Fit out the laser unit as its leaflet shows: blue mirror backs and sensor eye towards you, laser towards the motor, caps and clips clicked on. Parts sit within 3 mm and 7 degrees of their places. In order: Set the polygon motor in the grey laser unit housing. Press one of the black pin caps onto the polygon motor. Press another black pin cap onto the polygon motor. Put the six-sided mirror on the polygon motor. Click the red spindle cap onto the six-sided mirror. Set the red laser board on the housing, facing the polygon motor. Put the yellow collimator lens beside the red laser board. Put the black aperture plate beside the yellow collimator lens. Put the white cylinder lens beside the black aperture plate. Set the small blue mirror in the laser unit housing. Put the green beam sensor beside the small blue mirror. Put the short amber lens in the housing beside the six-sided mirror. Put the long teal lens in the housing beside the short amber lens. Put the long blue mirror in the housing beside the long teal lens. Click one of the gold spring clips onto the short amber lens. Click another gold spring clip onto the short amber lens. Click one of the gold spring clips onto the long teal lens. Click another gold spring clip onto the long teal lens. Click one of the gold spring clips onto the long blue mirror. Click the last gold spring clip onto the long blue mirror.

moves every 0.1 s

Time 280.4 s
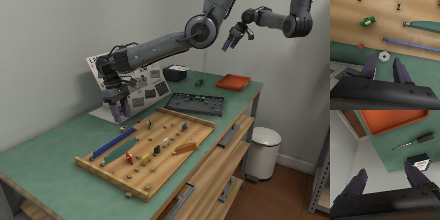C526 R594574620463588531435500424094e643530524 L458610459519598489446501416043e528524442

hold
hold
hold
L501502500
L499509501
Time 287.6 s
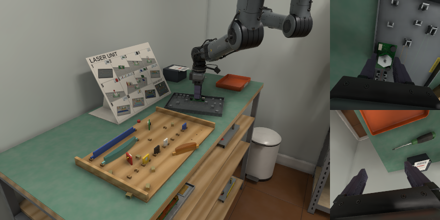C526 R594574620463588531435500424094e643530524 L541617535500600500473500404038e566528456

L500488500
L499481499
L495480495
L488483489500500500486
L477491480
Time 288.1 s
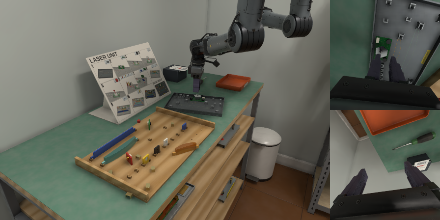C526 R595574620463588531435500424094e643530524 L538608531500600500473500404024e565529450

L467498471
L460501465500501500500
L455500462
L453500459499501500500
L454500459
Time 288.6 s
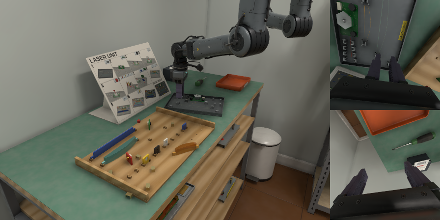C526 R594574620463588531435500424094e643530524 L514608511500600500471500404024e564530440

L454500460500501500500
L454500460
L454500460
L454500460500501500500
L454500460
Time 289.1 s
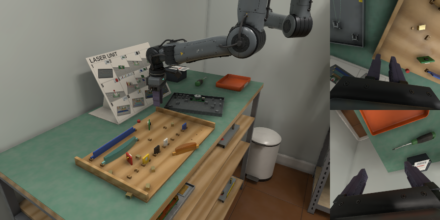C526 R595574620463588531435500424094e643530524 L489608488501600500470501405024e562530439

L457500462
L463500468
L470501474499501501500
L478504481
L486507487
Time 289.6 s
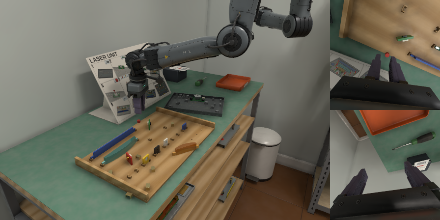C526 R594574620463588531435500424094e643530524 L472609473500600500469500405024e553530440

L493508494
L498507498500500500500
hold
L500501500
hold
hold
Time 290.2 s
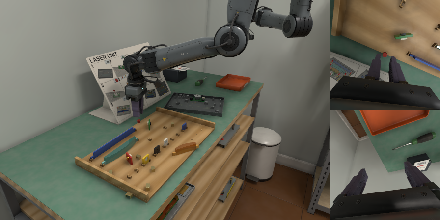C526 R594574620463588531435500424094e643530524 L471612472500600500469500405024e551530440

L500507501
L501514501
L501516500
L500514500
L500510500
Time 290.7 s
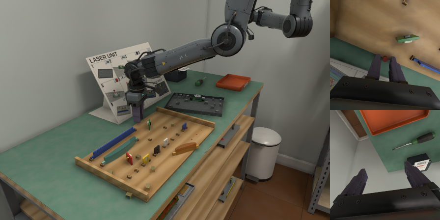C526 R594574620463588531435500424094e643530524 L471619473500600500469500405024e549529441

L500507500
hold
hold
L500500500500500500476
L500500500
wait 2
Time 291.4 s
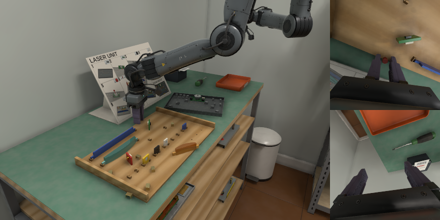C526 R594574620463588531435500424094e643530524 L471620473500600500469500405024e548529441

hold
hold
hold
hold
L500489500
L501479501
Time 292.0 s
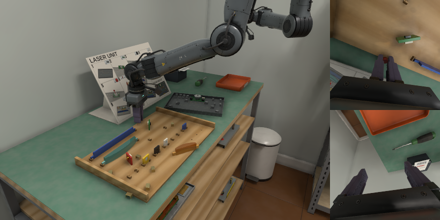C526 R594574620463588531435500424094e643530524 L471618473500600500469500405013e549529441

L505474504
L511475509
L522483519
L532493528500499500500
L541499535
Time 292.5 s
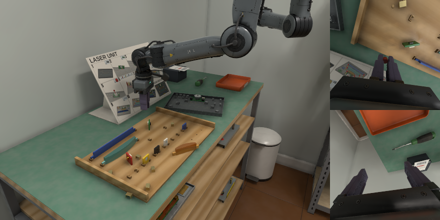C526 R594574620463588531435500424094e643530524 L480607481500600500469500405013e558530439

L545500539500499500500
L546500541
L547500541
L547500541501499500500
L547500541
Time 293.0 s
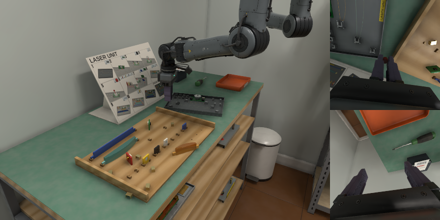C526 R594574620463588531435500424094e643530524 L506607503499600500471500404013e564530437

L547500541500499499500
L546500542
L546500541
L545500539501499500500
L539500535
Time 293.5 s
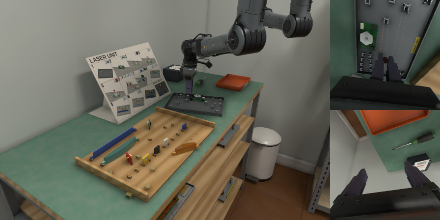C526 R594574620463588531435500424094e643530524 L531607526500600500472500404013e564530445

L532501528
L521506519
L511512509
L504512504
L501509501
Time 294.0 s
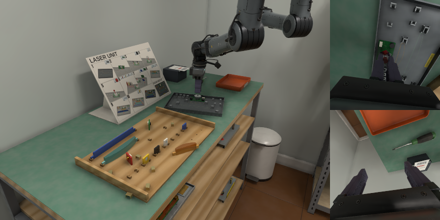C526 R595574620463588531435500424094e643530524 L541611535500600500473500404013e566529453

hold
hold
hold
L500502500
L500503499
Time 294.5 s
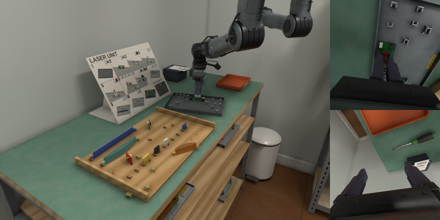C526 R594574620463588531435500424094e643530524 L541613535500600500473500404013e566529454

L500505499
L500508500
L500508501
L500506500
L500505500
hold
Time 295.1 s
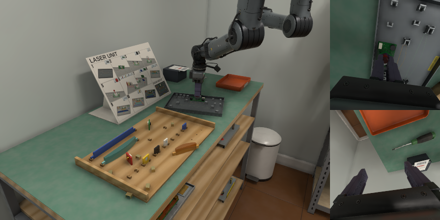C526 R594574620463588531435500424094e643530524 L541615535500600500472500404013e566528455

hold
L500500500
hold
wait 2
L500500501500500500510
L500500501500500500506
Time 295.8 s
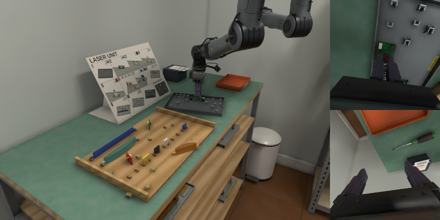C526 R594574620463588531435500424094e643530524 L541615535500600500473500404013e566528455

hold
hold
L500497500
L500490499
L500484498
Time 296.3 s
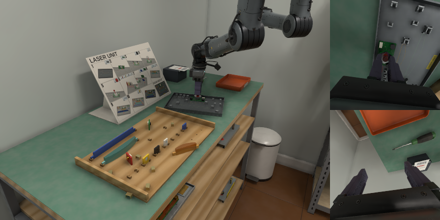C526 R594574620463588531435500424094e643530524 L541613535500600500473500404019e566528454

L497484495500502500500
L493487488500506500525
L486493476500512500500
L481498464500518500500
L475500455500522500500
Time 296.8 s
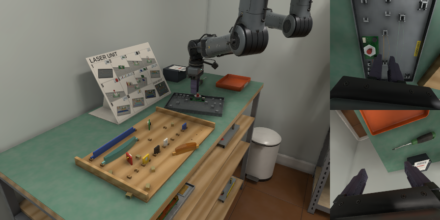C526 R594574620463588531435500424094e643530524 L536608525500600501456501410019e565530442

L472499449499525500500
L470499447499527500500
L470499447500527500500
L471499446500527500500
L471499446500527500500
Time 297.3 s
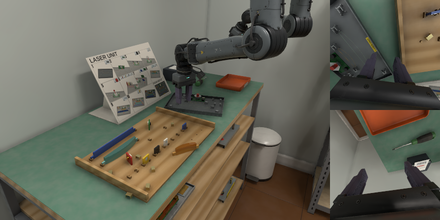C526 R594574620463588531435500424094e643530524 L518607492500600500415500447044e570529423

L470499446500527500500
L470499446500527500500
L470499446500527500500
L470498446500527500500
L470498447499527500500
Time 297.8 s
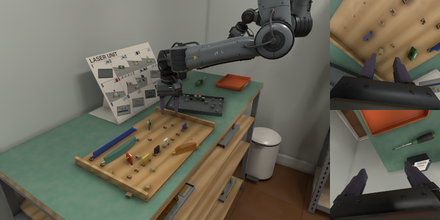C526 R594574620463588531435500424094e643530524 L502606463500600501400500496044e576527421

L470499447499527500500
L469499446500527500500
L470498446500527500500
L470498446500527500500
L470498446500527500500
